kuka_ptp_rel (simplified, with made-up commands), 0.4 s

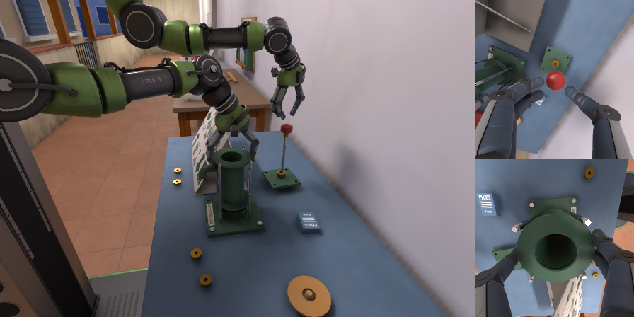R joints -35 3 87 -27 -58 -136, 484 5 927, 0 0 -100, -100 2 0, 96, tips 0 -57 145, 12 56 147, -12 56 147. L joints -11 27 67 -22 -59 -145, 690 142 1004, -1 0 -100, 95 32 0, 32, tips 0 24 145, 12 -24 147, -12 -24 147. Torso joints 822. Base. Camera 378 -580 1259, 18 86 -49, 98 -20 1

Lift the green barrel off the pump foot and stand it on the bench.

R: PTP_REL {A1 0.06, A2 1.20, A3 12.63, A4 2.39, A5 -12.66, A6 -6.24}
R: GRIP(81.1)
L: PTP_REL {A1 0.08, A2 0.31, A3 -0.67, A4 0.02, A5 0.29, A6 0.04}
